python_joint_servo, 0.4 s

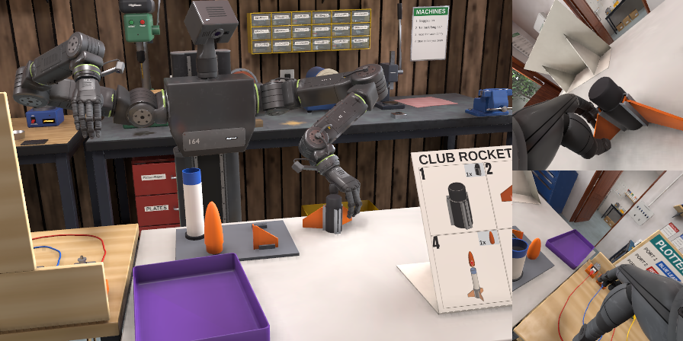R joints 156 74 -124 119 -87 81 -138, 440 -316 287, 0 0 -100, 100 0 0, 81, tips 13 -10 103, 18 89 104, 3 90 105, -11 90 102, -24 88 86. L joints 112 55 -130 122 43 -75 108, 510 277 33, 8 9 -99, -87 -47 -12, 24, tips 12 -21 105, 20 -57 105, 5 -58 106, -9 -34 52, -18 -33 47. Torso joints 609. Base. Camera 1682 -209 533, -94 20 -29, 22 97 -3
right.servo_j([2.718, 1.300, -2.163, 2.079, -1.510, 1.416, -2.407])
right.gripper.move(0.081)
right.move_thumb(0.013, -0.010, 0.103)
right.move_index(0.018, 0.089, 0.104)
right.move_middle(0.003, 0.090, 0.105)
right.move_ring(-0.011, 0.090, 0.102)
right.move_little(-0.024, 0.088, 0.086)
left.servo_j([1.948, 0.955, -2.273, 2.132, 0.754, -1.308, 1.882])
left.gripper.move(0.024)
left.move_thumb(0.012, -0.021, 0.105)
left.move_index(0.020, -0.057, 0.105)
left.move_middle(0.005, -0.058, 0.106)
left.move_ring(-0.009, -0.034, 0.052)
left.move_little(-0.018, -0.033, 0.047)
torso.move(0.609)
base.move(0.000, 0.000, 0.000)

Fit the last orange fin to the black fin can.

right.move_middle(0.003, 0.089, 0.105)
left.servo_j([1.967, 0.960, -2.264, 2.136, 0.777, -1.315, 1.864])
left.gripper.move(0.025)
left.move_thumb(0.012, -0.020, 0.105)
left.move_index(0.020, -0.058, 0.105)
left.move_middle(0.005, -0.059, 0.106)
left.move_ring(-0.009, -0.034, 0.055)
left.move_little(-0.017, -0.032, 0.049)
